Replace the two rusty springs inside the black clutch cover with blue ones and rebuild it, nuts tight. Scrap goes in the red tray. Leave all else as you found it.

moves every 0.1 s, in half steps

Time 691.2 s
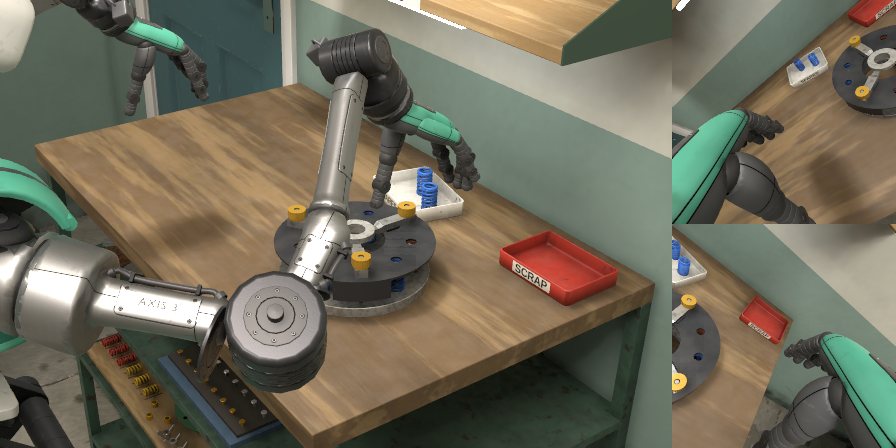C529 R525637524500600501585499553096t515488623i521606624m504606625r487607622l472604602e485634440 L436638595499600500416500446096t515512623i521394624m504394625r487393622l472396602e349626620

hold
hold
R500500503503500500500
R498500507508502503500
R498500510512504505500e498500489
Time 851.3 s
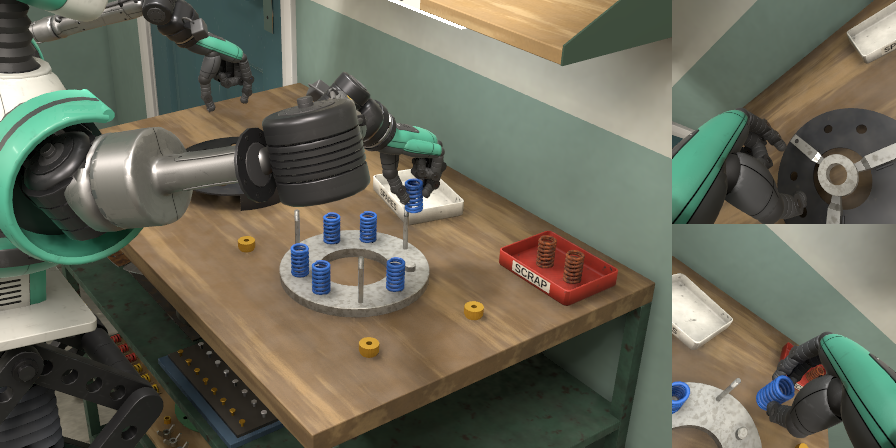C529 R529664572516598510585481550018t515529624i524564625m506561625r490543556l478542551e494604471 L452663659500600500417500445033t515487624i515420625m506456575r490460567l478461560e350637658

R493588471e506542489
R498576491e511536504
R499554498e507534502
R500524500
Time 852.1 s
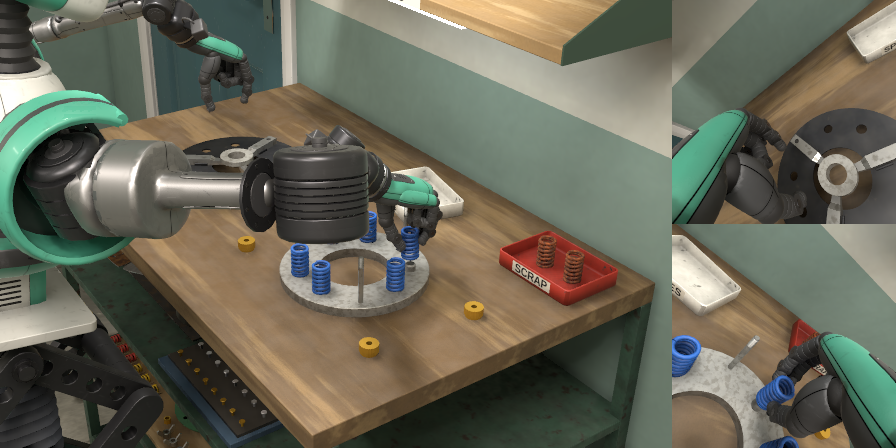C529 R528680569516598509585481549018t515529624i524564625m506561625r490543556l478542551e496612470 L452663659500600500417500445033t515487624i515420625m506456575r490460567l478461560e350638658

R503506497
R502512496
R499518498
R500520500
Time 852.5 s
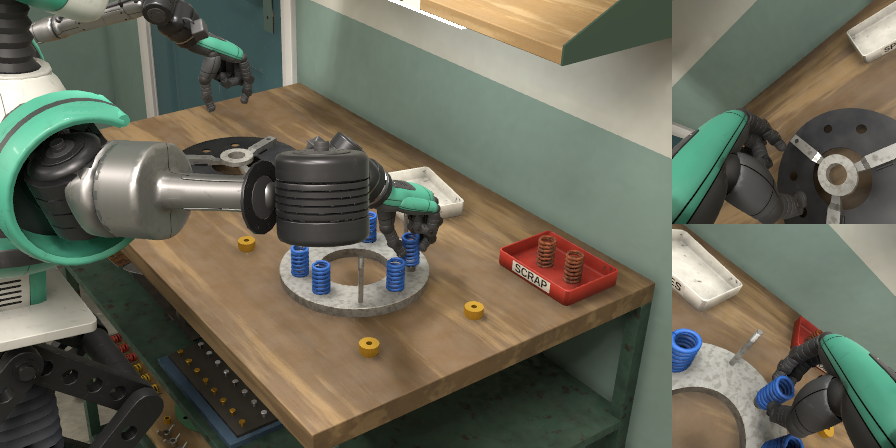C529 R529683568516598509585482549018t515529624i524564625m506561625r490543556l478542551e496613470 L452663659500600500417500445033t515487624i515420625m506456575r490460567l478461560e350638658

R500518500t500517495m500494498
R500514500
R499510498
R500504500
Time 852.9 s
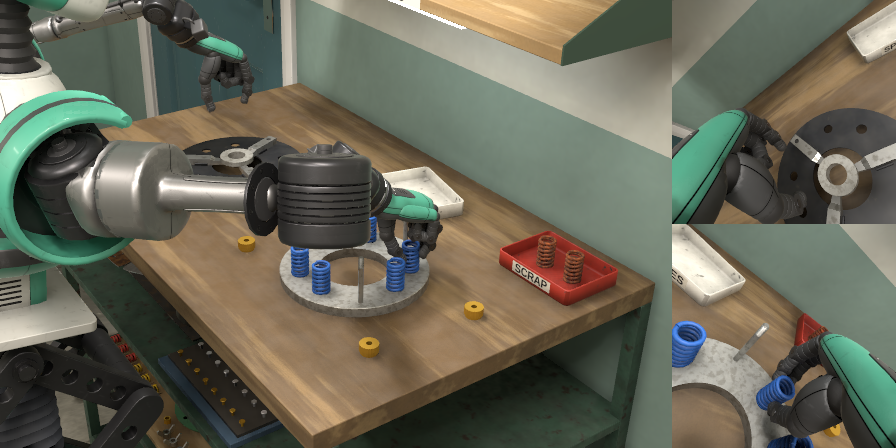C529 R529686568516598509585481549019t514529624i524564625m506561625r490543556l478542551e497615470 L452663659500600500417500445033t515487624i515420625m506456575r490460567l478461560e350638658

hold
hold
Rt501509498i499495499m500496499 L504500502474506483500
R500498500t501500500i500499500m500499500 L510500502447512467500
R497496500t500499500i500501500m500501500 L511500506432514459500
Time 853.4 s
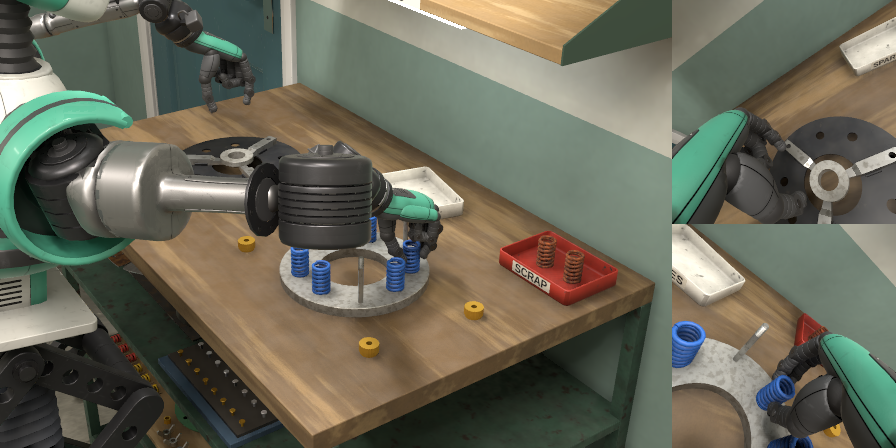C529 R529686568516598509585482549020t515528624i524564626m507562626r490543556l478542551e497615471 L453664658509598484414499448033t515487624i515420625m506456575r490460567l478461560e344635657

R497494500t500498500i500502500m500502500 L512500505429512458500
R500488500t500499500i500502500m500503500 L514500507429512458500
R503480500t500498500i500503500m500503500 L515502508432510461500
R500464500t500493500i500508500m500510500r500499504l500498503 L511502506456506474500
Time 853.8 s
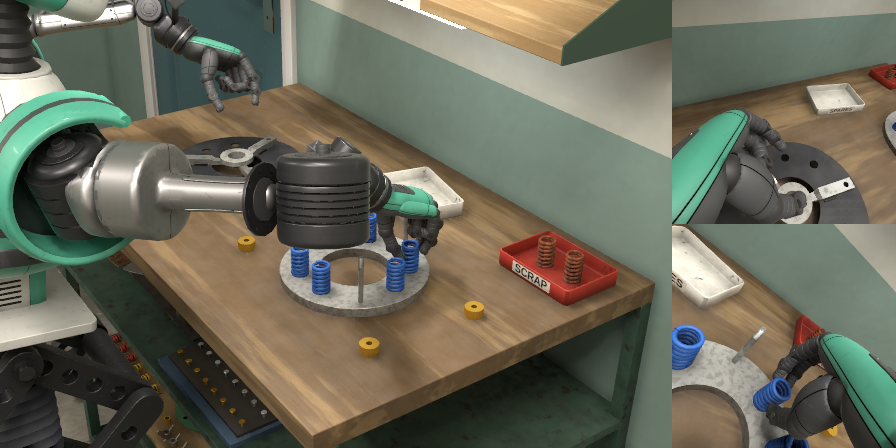C529 R529684568516598509585482548025t514526625i524567626m507565626r490543556l478542551e496614470 L457663657529574439410499457033t515487624i515420625m506456575r490460567l478461560e339634655

R500448500t500488500i500513500m500514500l500499503e494478490 L505500503482502489500
R500426500504500505500t500489500i500511500m500513500r500498507l501498506e488472484 Le500500500
R494416502511500509500l500500504e485472476
R475424517520500517500r500501503l500500503e487486476 L499500498500500500500
